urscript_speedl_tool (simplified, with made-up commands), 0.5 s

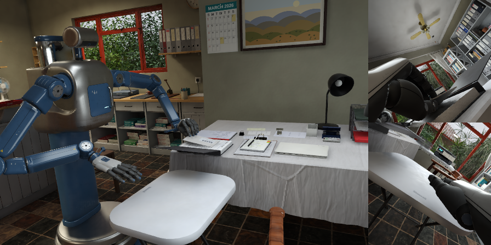R -385 660 1451, 29 95 -7, 85 -29 -44, 42, tips 79 147 106, 38 204 137, 6 218 144, -25 205 139, -56 171 125. L 5 536 1913, 36 48 -80, -19 87 45, 1, tips 22 -54 177, 30 -76 178, 5 -77 177, -18 -76 172, -39 -76 155. Camera 1346, -2 22 97, 100 7 0

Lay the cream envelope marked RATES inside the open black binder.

right: speedl(in_tool([0.000, 0.000, 0.000, 0.00, 0.00, 0.00]), a=5)
right: rq_move(177)
right: set_thumb([0.000, 0.000, 0.000])
right: set_index([0.000, 0.000, 0.000])
right: set_middle([0.000, 0.000, 0.000])
right: set_ring([0.000, 0.000, 0.000])
right: set_little([0.000, 0.000, 0.000])
left: speedl(in_tool([-0.009, -0.013, 0.009, 0.00, 0.00, 0.00]), a=5)
left: rq_move(255)
left: set_thumb([0.000, 0.000, 0.000])
left: set_index([0.000, 0.000, 0.000])
left: set_middle([0.000, 0.000, 0.000])
left: set_ring([0.000, 0.000, 0.000])
left: set_little([0.000, 0.000, 0.000])
